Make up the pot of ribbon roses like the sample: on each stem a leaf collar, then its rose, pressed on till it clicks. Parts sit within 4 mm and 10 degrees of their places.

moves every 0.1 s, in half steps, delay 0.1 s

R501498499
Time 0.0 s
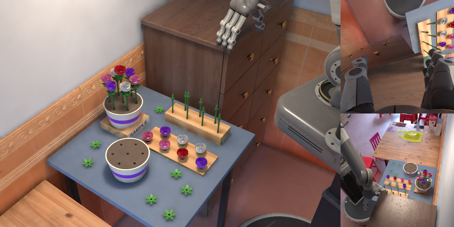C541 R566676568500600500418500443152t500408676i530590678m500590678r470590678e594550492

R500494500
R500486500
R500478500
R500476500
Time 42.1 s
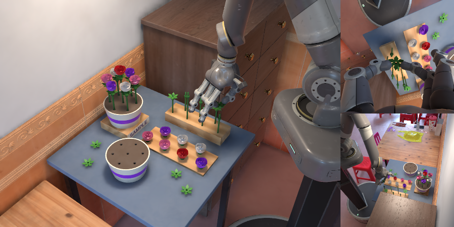C541 R542714513495600497415494447020t500474658i530595676m500518660r470595676e555556474

R507496513
hold
hold
hold
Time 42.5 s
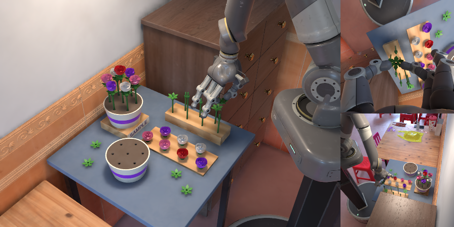C541 R543713516495600498415495447020t500474658i530595676m500518660r470595676e556556475

hold
R500510500
R500522500
R497538500
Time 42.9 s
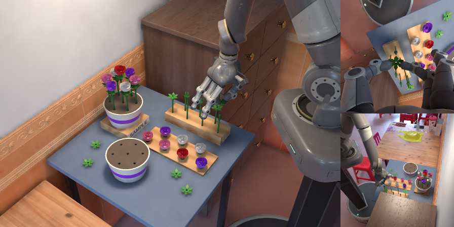C541 R543715516496600498415495447020t500474658i530595676m500518660r470595676e556556475

R499548499
R500544497
R501534499
R501524499
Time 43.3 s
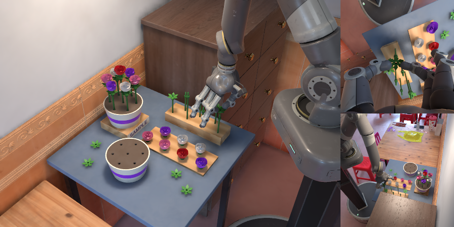C541 R543724516496600498415495448020t500474658i530595676m500518660r470595676e552561484

R500516500
hold
hold
hold
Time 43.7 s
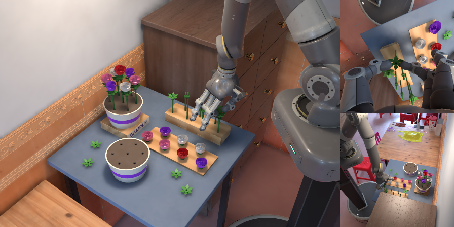C541 R543727516496600498415495447020t500474658i530595676m500518660r470595676e552564488

hold
R500506500
R500512500
R500514500
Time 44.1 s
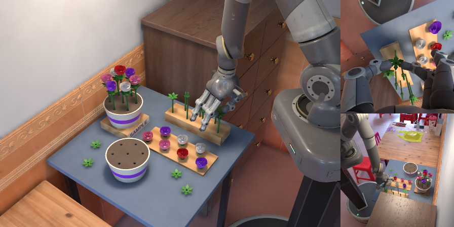C541 R543728515495600498415495447020t500474658i530595676m500518660r470595676e552564489

R500512500
Rt500503498i500507497m500496497r500507497
Rt500498499i500517491m500505499r500517491
Rt500494500i500525484m500511500r500522487
